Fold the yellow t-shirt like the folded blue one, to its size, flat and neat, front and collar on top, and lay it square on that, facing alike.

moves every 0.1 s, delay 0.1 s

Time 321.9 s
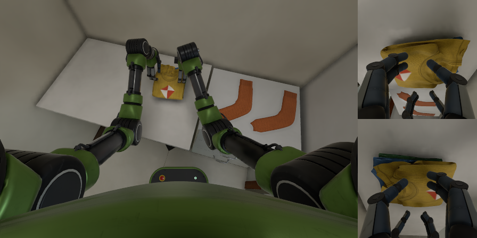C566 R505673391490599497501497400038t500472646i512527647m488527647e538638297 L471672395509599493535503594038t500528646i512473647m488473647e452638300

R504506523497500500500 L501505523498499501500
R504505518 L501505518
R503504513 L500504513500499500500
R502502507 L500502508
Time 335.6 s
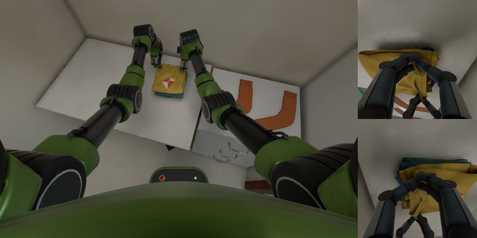C566 R508678410489599490497490401000t500494642i512508645m488508645e537623314 L472678415506599486533511594000t500506643i512494645m488492645e454618320

R502504507 L501505507502499499500
R502505507502501500500 L500505507502498499500
R502506506 L500506507502498499500
R502508506502501500500i500491497 L500507506503498499500
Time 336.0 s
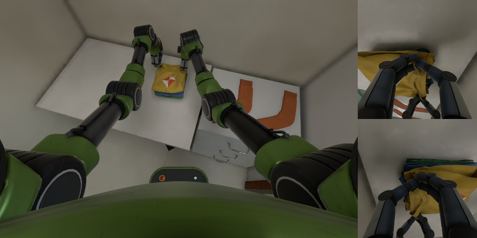C566 R508679412489599492496492400000t500494642i512508645m488508645e537621315 L472680418507599488531509595000t500506643i512494645m488492645e454616322

R501508504 L500508504
R501507503 L500507502502499500500
hold
R501502500501500500500t500510495 L500502499
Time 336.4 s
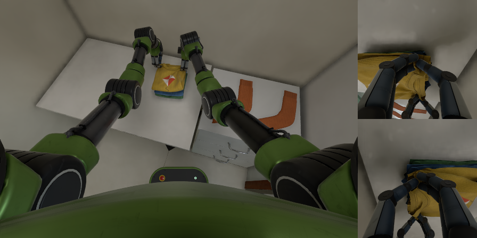C566 R508682414489599493496493400000t500494643i512507645m488507645e537620316 L472682420508599490530507595000t500506643i512494645m488492645e454615322

hold
hold
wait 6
R500499498 L500499497
R500499497 L500499496
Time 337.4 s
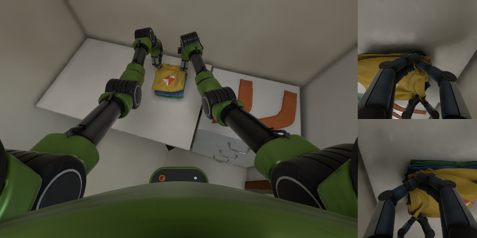C566 R509682414489599494496493400000t500494643i512507645m488507645e537620316 L472683420508599491530507595000t500506643i512494645m488492645e454615322

R500499499501500500500t500505498i500495498m500495498 L501499498501500500500t500495498i500505498m500506498
R500499502502500500500t500497501i500502500m500502500 L502499501502500499500t500503501i500497500m500498500
R500498504505500500500t500488502i500510501m500509501 L502498503505500499500t500512502i500490501m500491501
R501497504507500500500t500490503i500508502m500507502 L502497503507500498500t500510503i500492502m500493501
